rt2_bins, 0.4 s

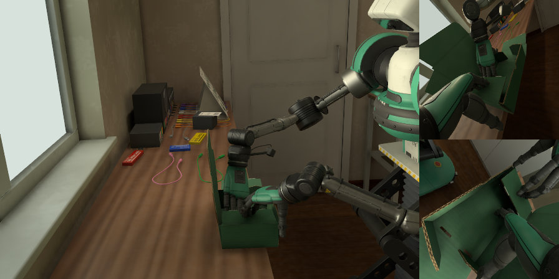R 527 -63 792, 31 -32 -90, -13 92 -37, 96, tips 15 -37 105, 23 130 107, 4 130 108, -12 131 104, -31 124 85. L 446 107 837, 14 -17 -98, -65 73 -22, 93, tips 15 7 124, 21 -101 126, 5 -101 125, -13 -102 122, -28 -101 104. Base. Camera 571 1081 1371, 1 -96 -30, -100 0 -5

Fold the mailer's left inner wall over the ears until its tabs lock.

0 128 128 128 128 128 128 0 128 128 128 128 127 128 128 128 128 128 128 128 128 128 128 128 128 128 128 128 128 9 128 128 128 128 128 128 128 128 128 128 128 128 128 128 128 128 128 128
